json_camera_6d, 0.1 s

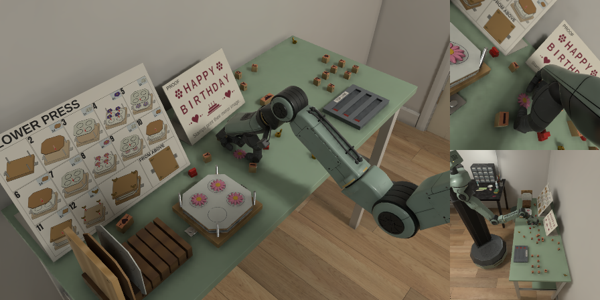R 43 12 1182, 2 68 73, -83 -39 39, 26, tips 22 25 129, 22 88 130, 8 52 89, -13 48 79. Base. Camera 823, -1 -72 -69
{"arm": {"position": [0.043, 0.012, 1.182], "rotation": [-0.554, 0.614, -0.562, -0.832, -0.394, 0.390], "gripper": 0.026, "thumb": [0.022, 0.025, 0.129], "index": [0.022, 0.088, 0.130], "middle": [0.008, 0.052, 0.089], "ring": [-0.013, 0.048, 0.079]}, "base": [0.000, 0.000, 0.000]}

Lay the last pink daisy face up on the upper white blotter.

{"arm": {"position": [0.044, 0.013, 1.183], "rotation": [-0.554, 0.614, -0.562, -0.832, -0.393, 0.392], "gripper": 0.019, "thumb": [0.022, 0.029, 0.129], "index": [0.022, 0.084, 0.130], "middle": [0.008, 0.052, 0.089], "ring": [-0.013, 0.048, 0.079]}, "base": [0.000, 0.000, 0.000]}
